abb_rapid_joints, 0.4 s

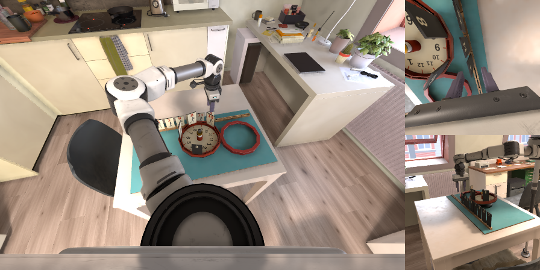R joints -37 99 102 85 80 79 -148, 815 -41 880, 0 0 -100, 98 21 0, 40. Torso joints 639. Base. Head 0 54. Camera 243 0 1421, 59 0 -81, 0 -100 0
MoveAbsJ [-37.5,98.5,101.8,85.4,80.4,79.2,-148.4], vmax, fine, tool0;
g_MoveTo 39.8;
Set_torso [639.4];
Set_base [0.0,0.0,0.0];
Set_head [0.0,54.2];

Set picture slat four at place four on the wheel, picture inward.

MoveAbsJ [-37.0,95.8,104.4,85.2,83.0,76.1,-148.9], vmax, fine, tool0;
